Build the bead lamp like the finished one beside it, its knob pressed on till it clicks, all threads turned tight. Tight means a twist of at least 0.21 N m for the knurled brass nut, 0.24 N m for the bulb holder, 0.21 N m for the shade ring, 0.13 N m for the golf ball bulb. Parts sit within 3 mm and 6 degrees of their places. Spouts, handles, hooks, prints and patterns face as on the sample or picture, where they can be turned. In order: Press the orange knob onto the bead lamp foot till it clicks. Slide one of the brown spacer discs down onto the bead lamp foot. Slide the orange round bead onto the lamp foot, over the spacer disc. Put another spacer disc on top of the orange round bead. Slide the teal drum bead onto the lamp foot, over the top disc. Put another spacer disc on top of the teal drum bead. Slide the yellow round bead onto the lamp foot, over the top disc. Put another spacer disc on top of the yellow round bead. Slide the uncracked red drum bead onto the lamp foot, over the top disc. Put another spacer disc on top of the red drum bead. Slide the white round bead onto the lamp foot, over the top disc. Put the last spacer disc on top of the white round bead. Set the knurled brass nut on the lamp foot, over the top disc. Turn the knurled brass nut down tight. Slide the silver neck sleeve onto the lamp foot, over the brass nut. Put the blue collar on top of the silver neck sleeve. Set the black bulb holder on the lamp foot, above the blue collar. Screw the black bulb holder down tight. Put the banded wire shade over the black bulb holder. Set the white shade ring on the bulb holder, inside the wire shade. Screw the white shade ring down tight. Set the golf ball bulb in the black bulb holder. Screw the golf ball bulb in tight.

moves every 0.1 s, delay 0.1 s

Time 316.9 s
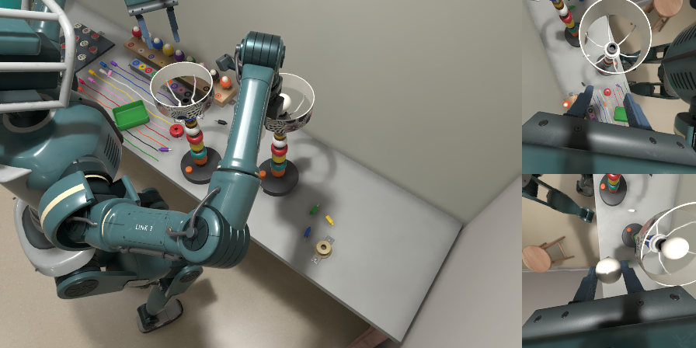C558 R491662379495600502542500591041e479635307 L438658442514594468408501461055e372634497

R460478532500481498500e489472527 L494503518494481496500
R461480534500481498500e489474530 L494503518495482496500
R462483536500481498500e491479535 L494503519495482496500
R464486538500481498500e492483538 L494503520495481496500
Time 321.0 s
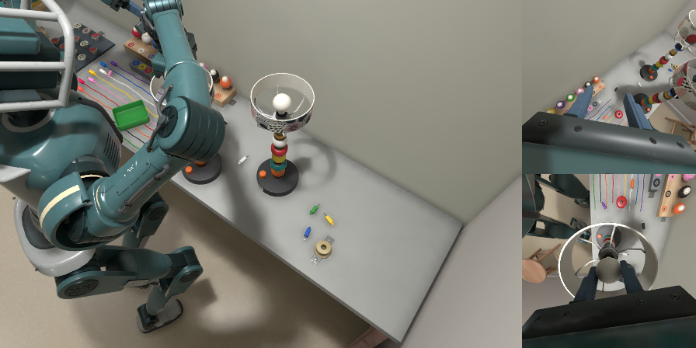C558 R449673417501600500545499589040e469616343 L427663479571570502502500400055e326661502

R500501500500554500500e480483497
R500501500500553500500
R500501500500553500500e478484498
R500501500501554501500
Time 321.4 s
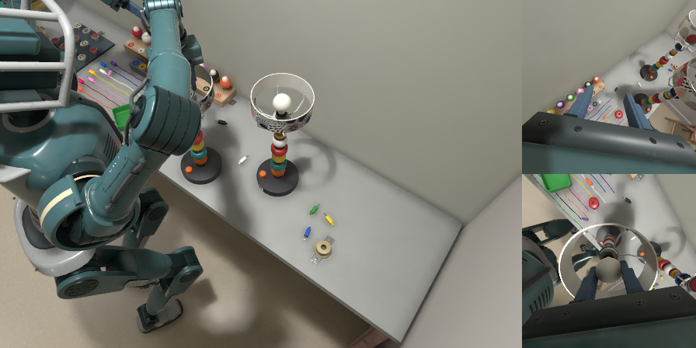C558 R449673416501600500595499532040e461609342 L427663479571571502502500400055e326661502

R500501500501554501500e486491499
R500501500500553501500e496498500
R501501500500553501500e501501500
R501501500500554501500e504502500
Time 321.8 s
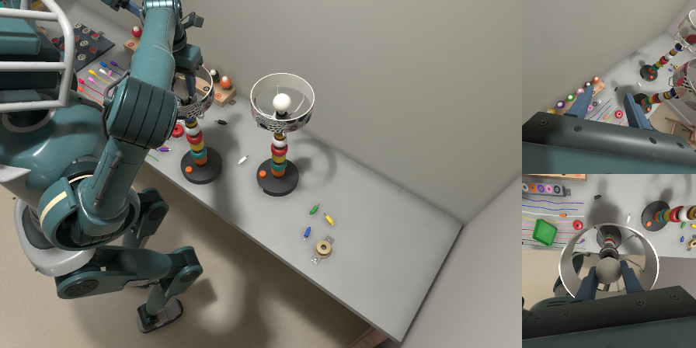C558 R449673416501600500590499456040e455605342 L427663479571570502502500400055e326661502

R501501500501553501500e503501499
R501501500501553501500e501500499
R501501500501554501500e501501499
R501502500501554501500e503502499 L500500500
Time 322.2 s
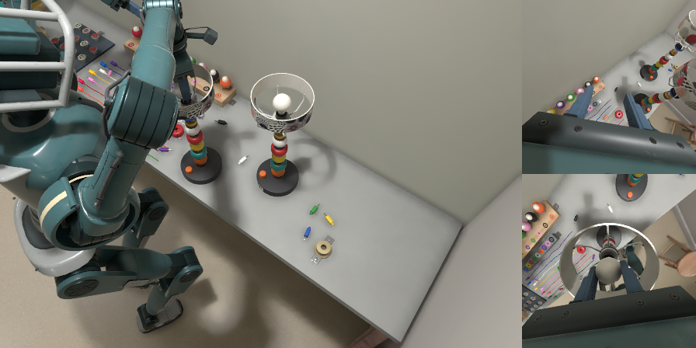C558 R449673416501600499534499406040e455605342 L427663479571570502502500400055e326661502

R501502500501554500500e503502499
R501502500501553500500e501500499
R502502500501552500500e499499498
R502502500501545500500
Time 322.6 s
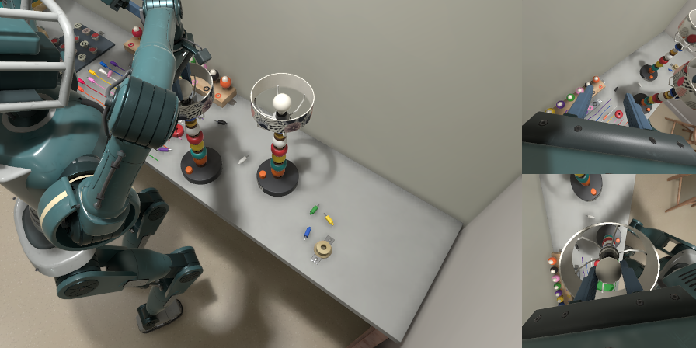C558 R449673416501600499458500409040e455606342 L426663479571571502502500400055e326661502

R502502500501535500512
R501502499501520500500
R501501499
hold
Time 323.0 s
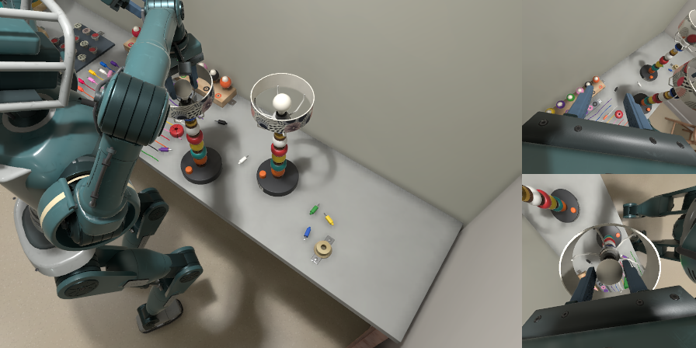C558 R450674416501600499419500441052e452604342 L427663479571571502502500400055e326661502

R500499501500497499500
R500499500500486499500
R500500500500472500500
R500500500500458500500
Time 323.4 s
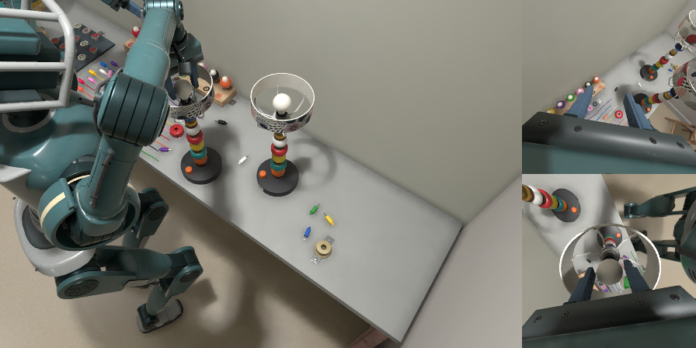C558 R450674416501600500423501436052e453604342 L427663479571571502502500400055e326661502

R500501500500449500500
R500500500500444500500
R500500499499443499500
R501500500500444499500
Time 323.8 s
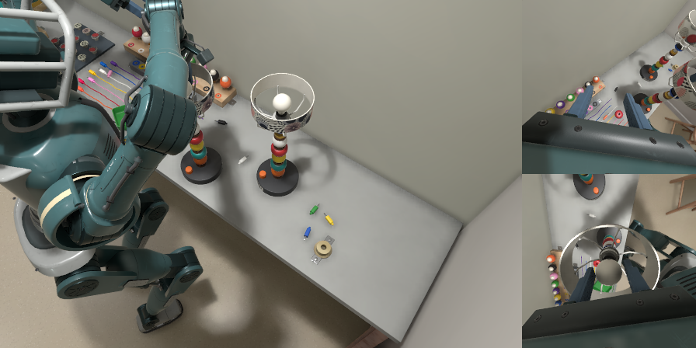C558 R449674416501600500482500402052e462610342 L427663479571571502502500400055e326661502

R500501500500443500500e517516504
R500501500499443500500
R500500500499443500500
R500500500500444500500
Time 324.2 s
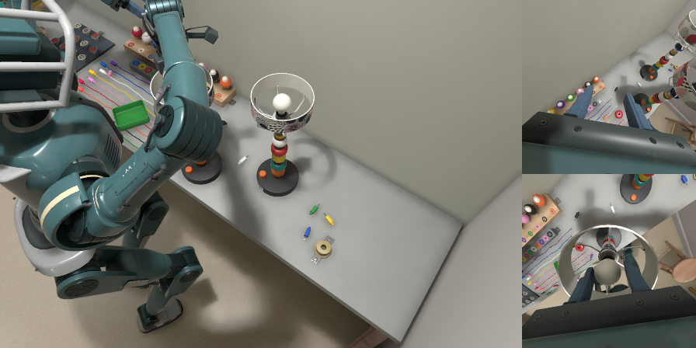C558 R449674416501600500560499420052e470617343 L427663479571571502502500400055e326661502

R500500500500443500500e513516505
R500500500500444500500
R500500500499443500500
R500500500499443500500e510516507
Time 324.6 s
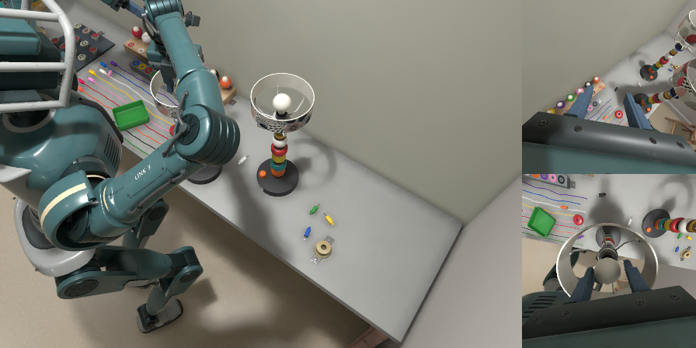C558 R449673416501600500599499489052e476624345 L427663479571571502502500400055e326661502

R500500500499443501500
R499500500500443501500
R500500500500443500500e508515507
R500500500500443500500e505510506
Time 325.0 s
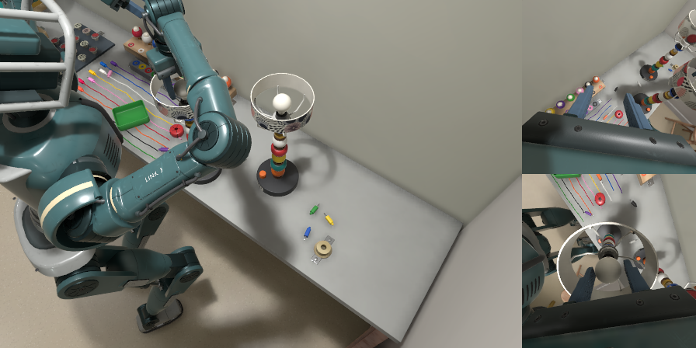C558 R449673417501600500576499565052e480632348 L427663479571571502502500400055e326661502

R499500500499443500500e502504503
R499500501499443501500e501502502
R500500500500443501500e500500501
R500500500500443501500e499498499
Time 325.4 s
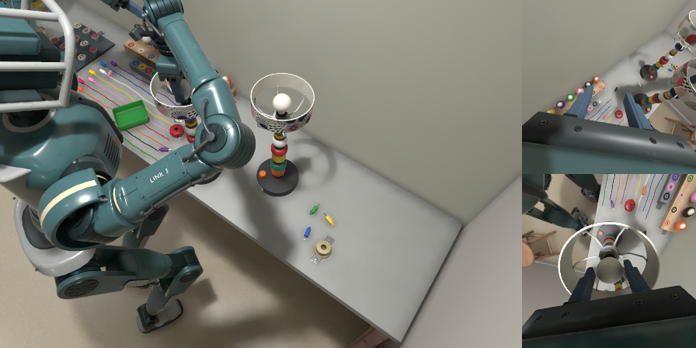C558 R449673417501600500504500600052e481634350 L427663479571571502502500400055e326661502

R500500500500443500500e499499500
R499499501500443500500e499500501
R500499501500444500500e500501502
R500500500500443500500e499498500
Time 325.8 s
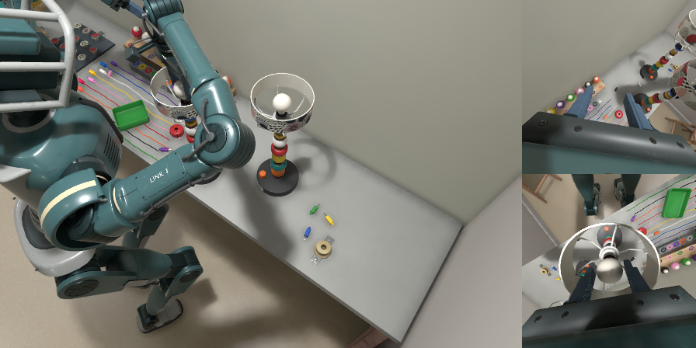C558 R449673417501600500430500571052e481634350 L427663479571571502502500400055e326661502

R500500500499444501500e500500501
R500500500499452501500
R500500500500463500500
R500500500500479500500
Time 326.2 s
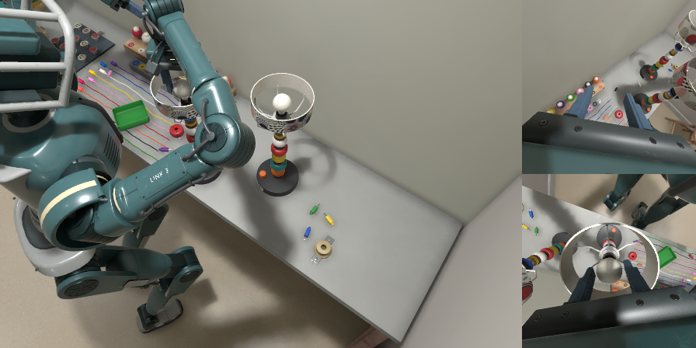C558 R449673417501600500400501502052e482635351 L427663479571570502502500400055e326661502

R500500500500492500500
R500500500
R500500500500500500480
hold
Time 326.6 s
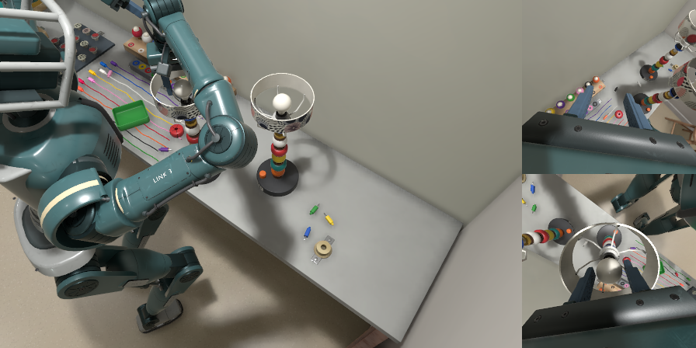C558 R449673417501600500402501483052e482637352 L427663479571571502502500400055e326661502

hold
hold
hold
hold
R500500500500514500500
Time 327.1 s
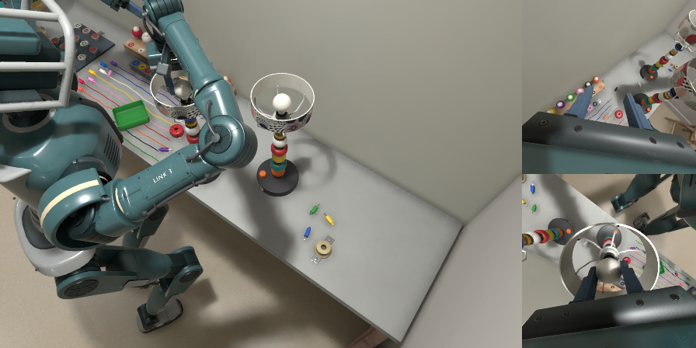C558 R449673417501600500402501483040e482637352 L427663479571571502502500400055e326661502

R500500500500529500500
R500500500500542499500e494486493
R500500500500550499500
R501500500500554499500
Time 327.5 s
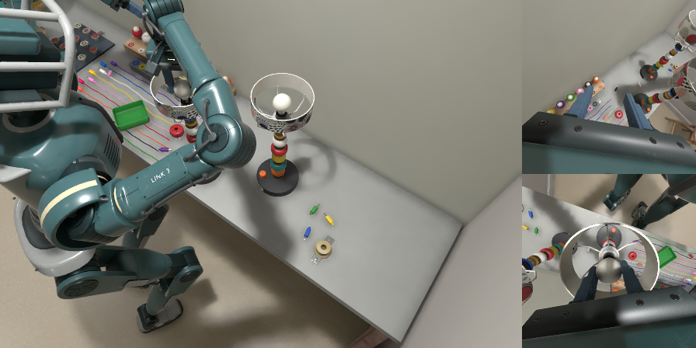C558 R449673417501600500402501519040e481634350 L427663479571571502502500400055e326661502

R501500500500555499500e491483492
R501500500500556499500
R501500499500555499500
R501500499500556499500e489483493
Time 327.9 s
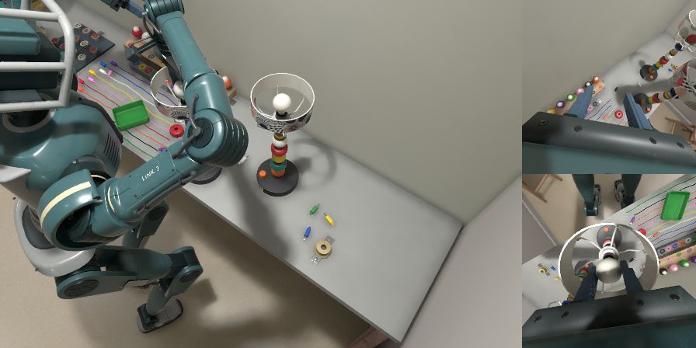C558 R449673417500600500444500583040e478628347 L427663479571570502502500400055e326661502

R501500500500555499500
R501500500500556499500e485481494
R501500499500555499500
R501500499500555499500
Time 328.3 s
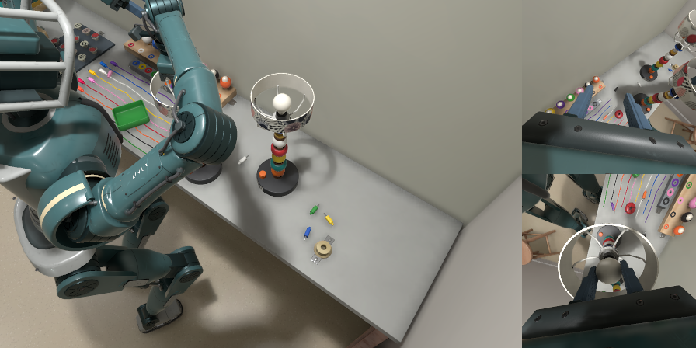C558 R449673417500600500521500598040e473621345 L427663479571570502502500400055e326661502

R501500499500555499500e483482496
R501500499499556499500
R501500499499555499500
R501500499500556500500e478483498
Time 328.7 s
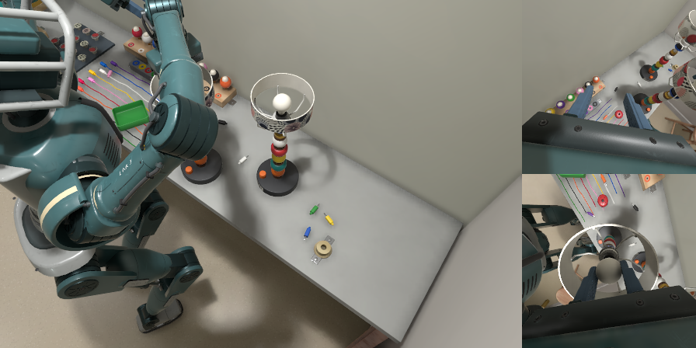C558 R449673417500600501584499554040e467614342 L427663479571570502502500400055e326661502

R501500499500556500500
R500500500500555500500
R500500500500555500500
R500500500500555500500e491494501
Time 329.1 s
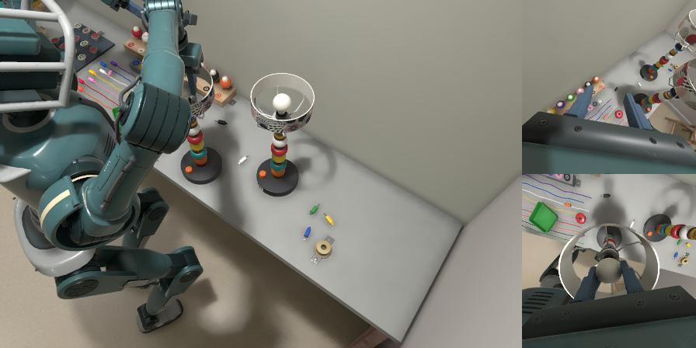C558 R449674417501600500597499477040e458607341 L427663479571571502502500400055e326661502

R501500499500556501500e498499500
R501500499500555501500e502501500
R500501500500555501500e500500500
R500501500500556501500e501500500
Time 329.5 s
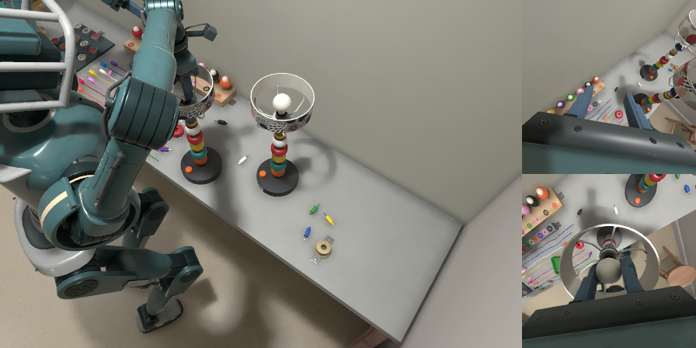C558 R450674416501600500551499414040e455606341 L427663479571571502502500400055e326661502

R501501499500556501500e500500499
R501501499501555501500e503501499
R501501499501553501500e500500499
R501501500501546501500e502501499
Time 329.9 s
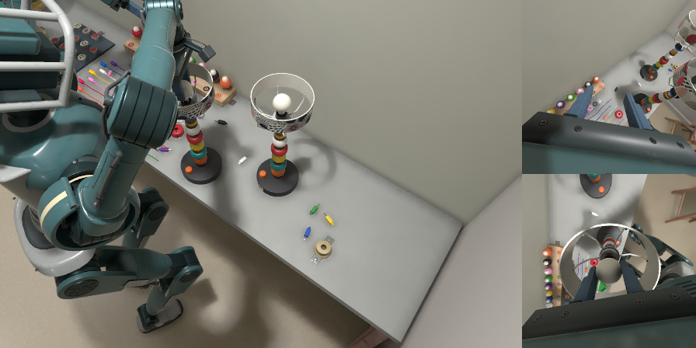C558 R450674416502600500473500404040e455605342 L426663479571570502502500400055e326661502

R500502500501537501511
R501501500501522501500
hold
hold
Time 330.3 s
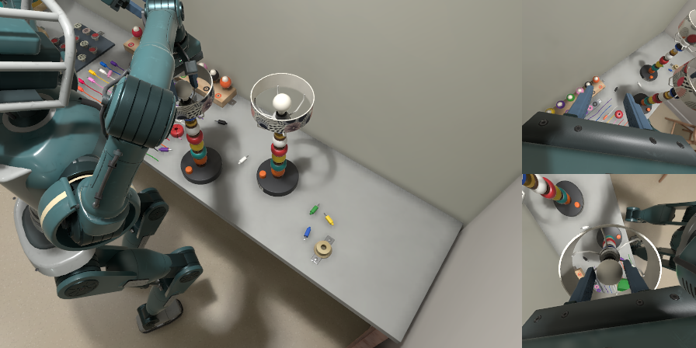C558 R450674416501600500428500430051e454605342 L427663479571571502502500400055e326661502

R499500500500497500500
R499500500500486500500
R500500500500472500500
R501501500500458499500
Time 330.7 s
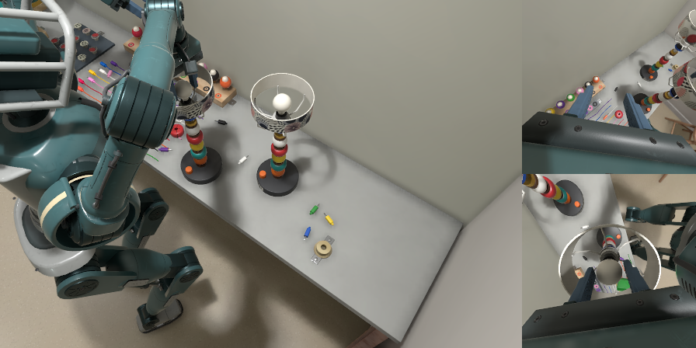C558 R450674416501600500433500425051e455605341 L427663479571571502502500400055e326661502

R501501500500449499500
R500500500500444500500
R500500500499444500500
R500500500499444500500
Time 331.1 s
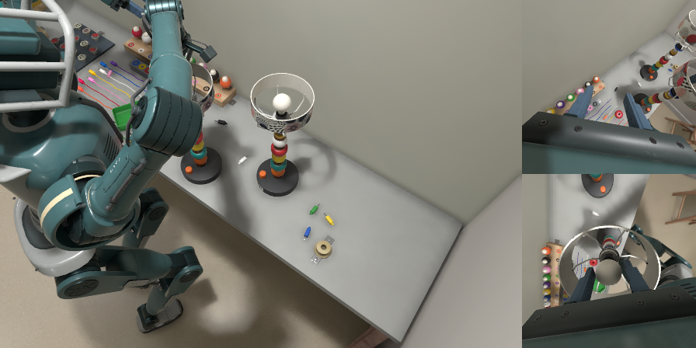C558 R450674416501600500496500400051e464611342 L427663479571571502502500400055e326661502

R500500500500443500500
R500500500500443500500e515515503
R500501500500443500500
R499500500500444500500
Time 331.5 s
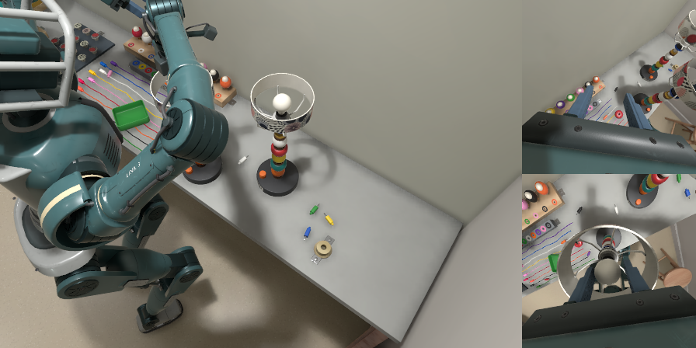C558 R450674416501600500571499429051e472619344 L427663479571571502502500400055e326661502

R500500500500444500500
R500500500499443500500e510516506
R500501500499443500500
R500500500499443500500
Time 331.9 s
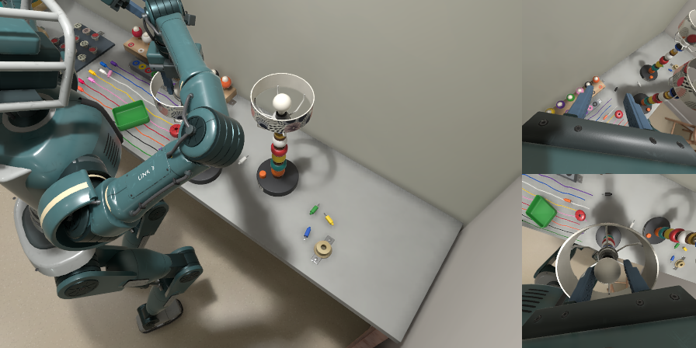C558 R449674416501600500600499503051e477626346 L427663479571571502502500400055e326661502

R500500500500444501500e509515506
R500500500500443501500
R499500500500443500500
R499500500499443500500e503506504
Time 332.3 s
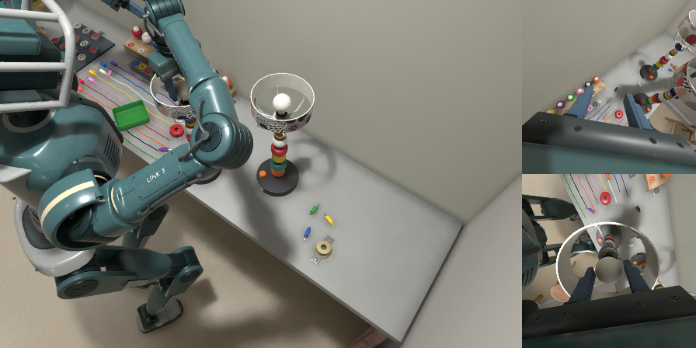C558 R449674417501600500566499575051e481633349 L427663479571571502502500400055e326661502

R500500500499443500500e501502502
R500499500500443501500e499498500
R500500501500443501500e501502501
R500500501500443500500e499499500
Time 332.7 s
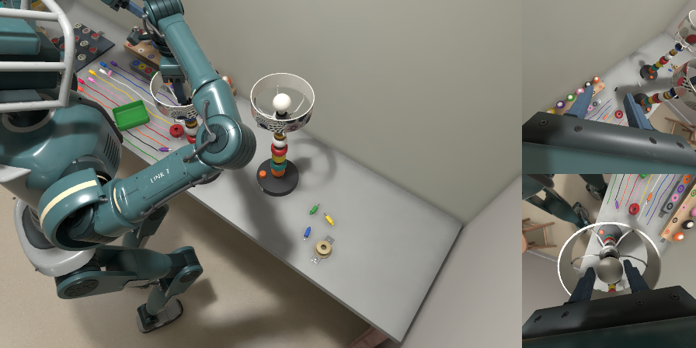C558 R449674417501600500490500599051e482635350 L427663479571570502502500400055e326661502

R499500500500443500500e500500501
R499499500499443501500e499498500
R500500500499443501500e500501501
R500500500500443500500e500501501
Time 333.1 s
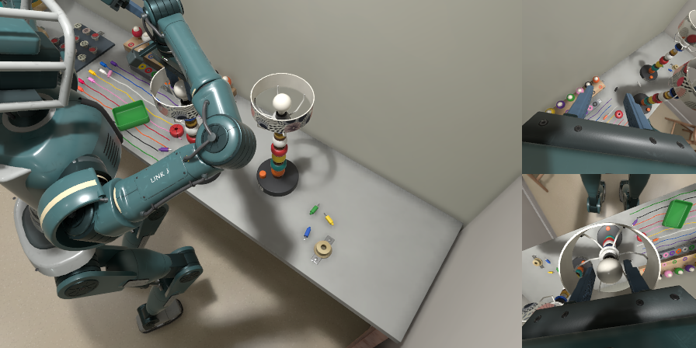C558 R449673417501600500420501560051e482635350 L427663479571570502502500400055e326661502

R500500500500445500500e502504502
R500499500500452500500
R500500500499463500500
R500500501500479500500
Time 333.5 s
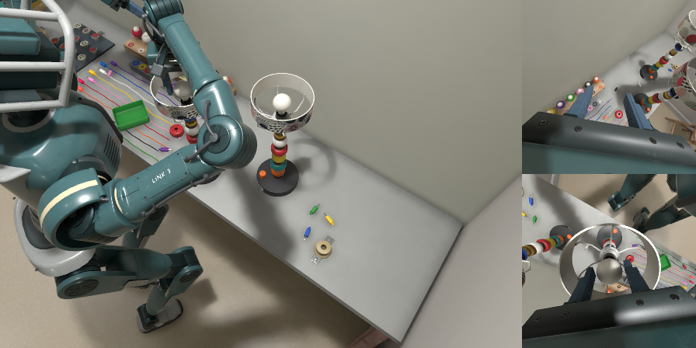C558 R449673417501600500401501488051e482636351 L427663479571570502502500400055e326661502

R500500500500492500500
hold
R500500500500500500480
hold
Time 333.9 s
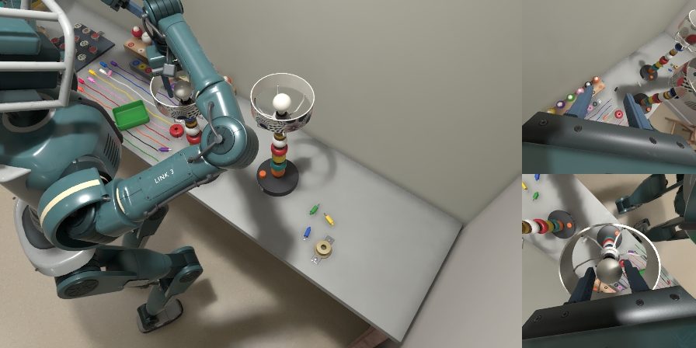C558 R449673417501600500405501469051e483638352 L427663479571571502502500400055e326661502

hold
hold
hold
hold
R500500500500507500497
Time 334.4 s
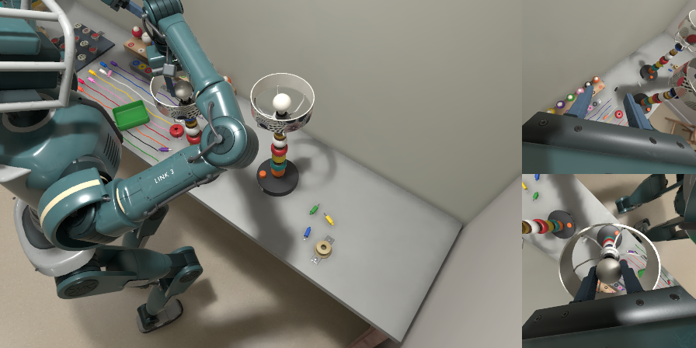C558 R449673417501600500405501469040e483638352 L427663479571571502502500400055e326661502

R500500500500514500500
R500500500500520500500e497493496
R500500500500523500509
R500500500500525500500
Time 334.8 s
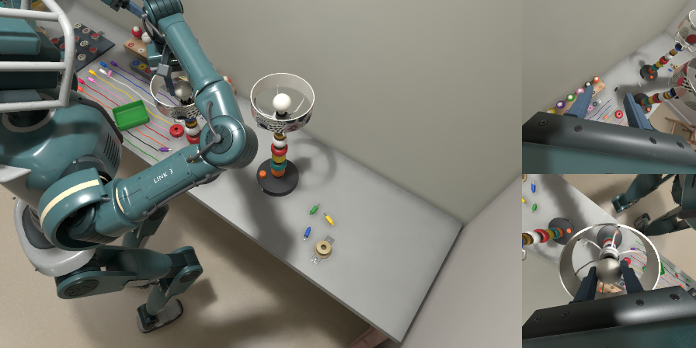C558 R449673417501600500401501486041e482637352 L427663479571571502502500400055e326661502

R500500500500526500500
R500500500500526500500
R501500500500525500500e496491495
R501500500501525500500
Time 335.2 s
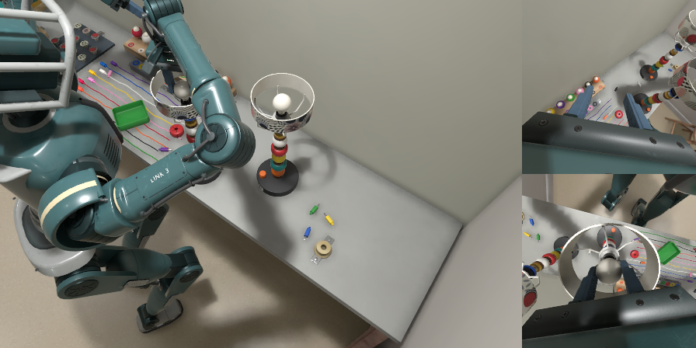C558 R449673417501600500403501522041e481634350 L427663479571571502502500400055e326661502

R501500500501526499500
R501500500500526499500
R501500500500526500500
R501500500500526500500
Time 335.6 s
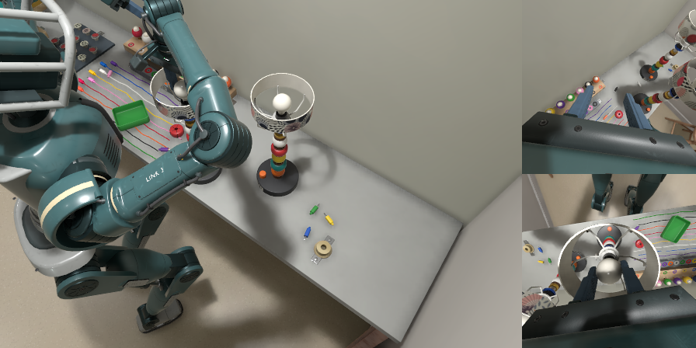C558 R449673417501600500417501556041e480631349 L427663479571571502502500400055e326661502

R501500500500525499500e495491496
R501500500500525499500
R501500500500526499500
R501500500500526499500
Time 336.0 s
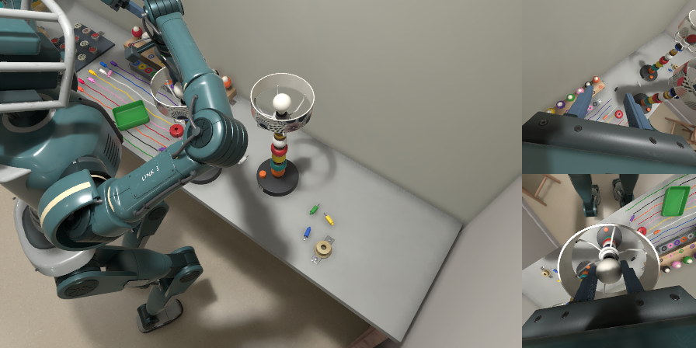C558 R449674417501600500444500583041e478628347 L427663479571570502502500400055e326661502

R501500499500526499500
R501500499500526499500e494490495
R501500499500525500500
R501500499500525499500
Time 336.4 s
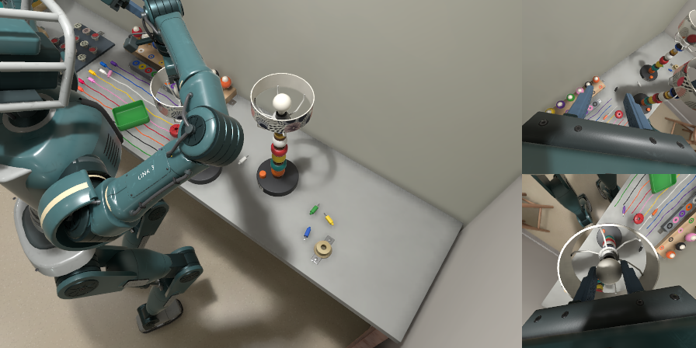C558 R449674417501600500478500598041e476625346 L427663479571571502502500400055e326661502

R501500500500525499500
R501500500500526500500
R501500499500526500500e492490496
R501500499500526499500
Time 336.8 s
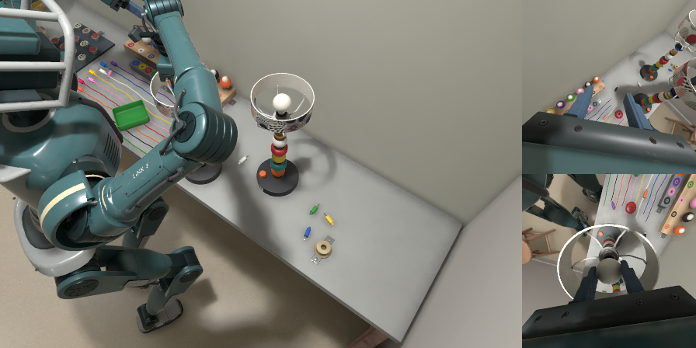C558 R449674417501600500515500599041e474622345 L427663479571570502502500400055e326661502

R501500499500525499500
R501500499500525500500
R501500499500526500500
R501500499500526499500
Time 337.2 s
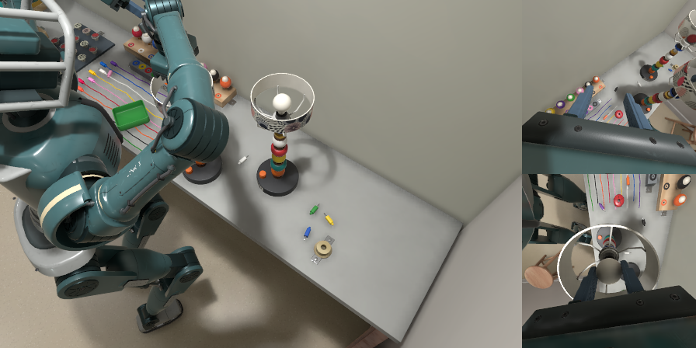C558 R449674417500600500550500587041e471618344 L427663479571571502502500400055e326661502

R501500500500525499500e491490497
R501500500500525499500
R501500499500526499500
R501500499500526500500
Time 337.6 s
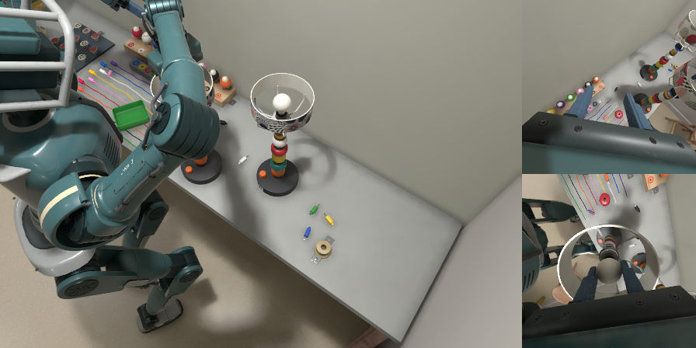C558 R449674417501600500578500562041e468615343 L427663479571570502502500400055e326661502

R501500499500525499500
R501500499500525499500e488491497
R500500499500526499500
R501500499500526499500
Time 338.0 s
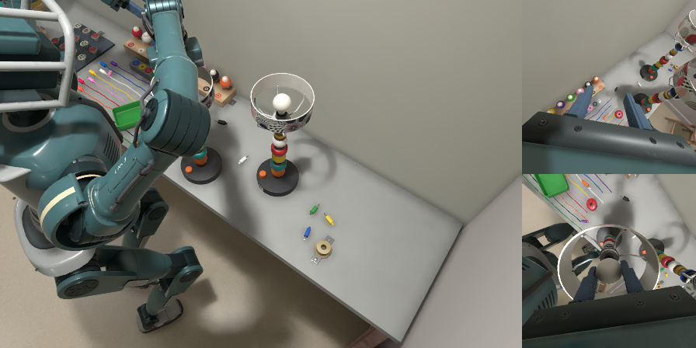C558 R449674417500600500596500530041e464612342 L427663479571571502502500400055e326661502

R501500499500525500500
R501500499500526500500
R500500499500526499500e487490499
R500500499500525499500
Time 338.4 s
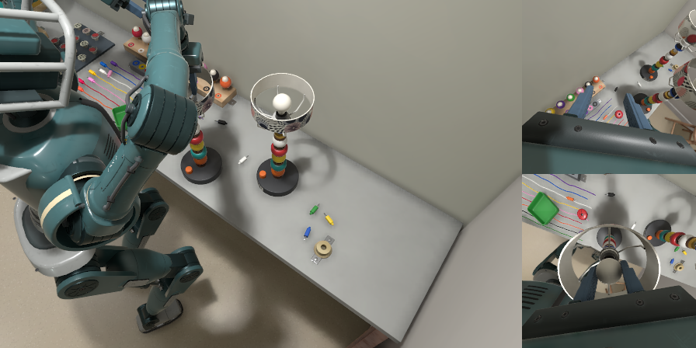C558 R449674417500600500600500492041e460609342 L427663479571571502502500400055e326661502

R500500499500525500500
R500500499500525500500
R500500499500526500500e497498500
R500500499500526500500
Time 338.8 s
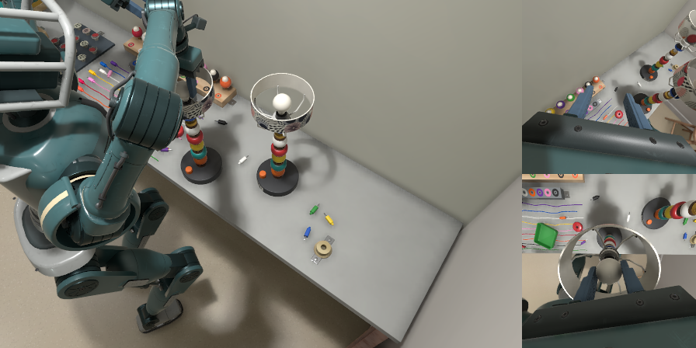C558 R449674417501600500590499456041e456606342 L427663479571571502502500400055e326661502

R500500499500525500500e500500499
R500500499500525500500e501500500
R500501499500525500500
R500501499500526500500e500500499
